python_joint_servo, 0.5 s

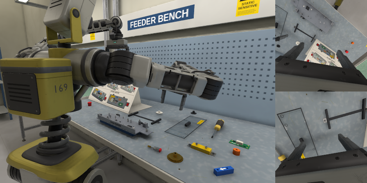R joints 63 60 -55 96 -94 99 -127, 447 -315 105, -3 16 -99, 37 92 13, 110. L joints 126 10 -95 79 -56 98 -110, 404 -6 337, 0 0 -100, 0 100 0, 110. Torso joints 427. Base. Camera -381 -443 343, 91 36 -20, 37 -93 0
right.servo_j([1.095, 1.053, -0.963, 1.670, -1.633, 1.720, -2.209])
right.gripper.move(0.110)
left.servo_j([2.194, 0.175, -1.650, 1.379, -0.974, 1.717, -1.918])
left.gripper.move(0.110)
torso.move(0.427)
base.move(0.000, 0.000, 0.000)

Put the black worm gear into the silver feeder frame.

right.servo_j([1.307, 0.950, -1.220, 1.599, -1.697, 1.697, -2.170])
